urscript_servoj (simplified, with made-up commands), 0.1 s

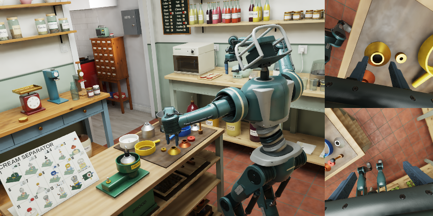R joints 137 33 -118 81 -53 98 -140, 476 -203 397, 0 0 -100, 0 -100 0, 110. L joints 55 81 -67 113 -100 81 -26, 373 391 73, 1 -1 -100, 85 53 0, 50. Torso joints 387. Base. Camera -955 1119 870, 83 -43 -35, -49 -87 -10
right: servoj([2.3937, 0.5746, -2.0596, 1.4077, -0.9184, 1.7026, -2.4352])
right: rq_move(0)
left: servoj([0.9560, 1.4101, -1.1667, 1.9760, -1.7376, 1.4115, -0.4495])
left: rq_move(140)
set_torso([0.387])
set_base([0.000, 0.000, 0.0000])

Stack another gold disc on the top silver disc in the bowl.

left: servoj([0.9547, 1.4045, -1.1673, 1.9761, -1.7405, 1.4109, -0.4445])
set_base([0.000, 0.000, 0.0001])
